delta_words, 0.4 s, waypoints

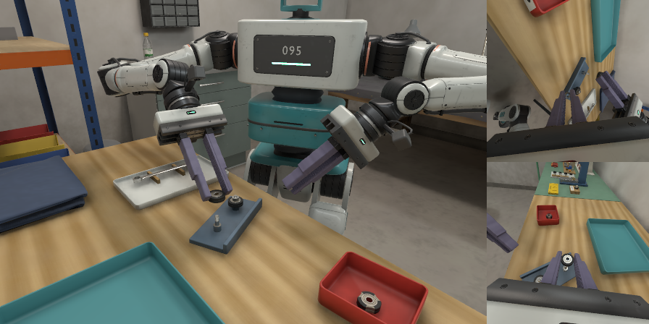R -49 279 489, 37 67 -64, -87 0 -50, 31. L 98 299 549, -74 67 -6, -61 -71 -35, 12. Base. Camera 1175, 0 42 91, 100 0 0

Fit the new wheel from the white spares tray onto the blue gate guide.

R left 1 down 33 cw 1 close 8 L close 3 B500500500
